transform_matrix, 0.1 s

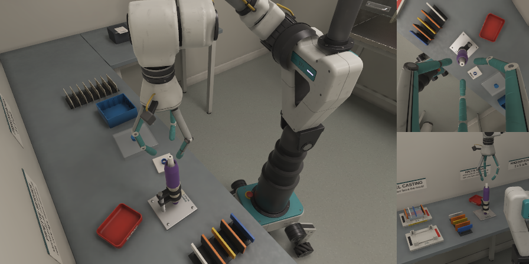R 493 114 279, 0 0 -100, 57 -82 0, 57, tips 0 -35 200, 30 17 200, -30 17 200. Camera 529 512 732, -19 -68 -71, -96 26 1
matrix: 0.820 0.573 -0.002 0.493 0.573 -0.820 -0.002 0.114 -0.003 0.000 -1.000 0.279; gripper: 0.057; thumb: 0.000 -0.035 0.200; index: 0.030 0.017 0.200; middle: -0.030 0.017 0.200

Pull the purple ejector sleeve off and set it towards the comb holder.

matrix: 0.900 0.435 0.004 0.493 0.435 -0.900 -0.003 0.114 0.002 0.005 -1.000 0.271; index: 0.031 0.017 0.200; middle: -0.031 0.017 0.200
